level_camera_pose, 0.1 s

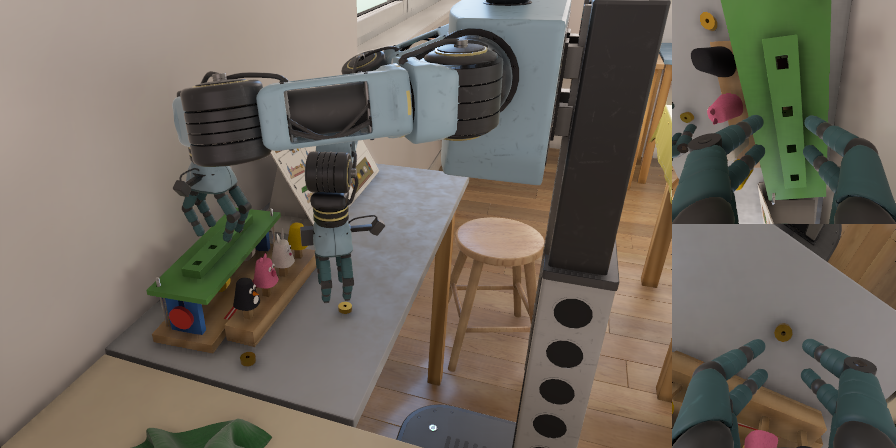R -20 571 834, 1 100 0, 14 0 -99, 38, tips 19 -27 131, 19 27 131, -19 27 131, -19 -26 131. L -228 479 896, 1 100 0, -91 1 40, 42, tips 18 29 131, 19 -29 131, -19 -29 131, -19 30 131. Base. Camera 631, -1 47 88, 100 3 0
R495643458501600500514500401038t500500500i500500500m500500500r500500500 L443620474501600500409501540042t500500500i500500500m500500500r500500500 B500500500

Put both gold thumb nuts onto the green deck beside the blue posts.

R494642458500600500514500401038m500499500 L449617465501600500442501581033t500498500i500502500m500502500r500497500
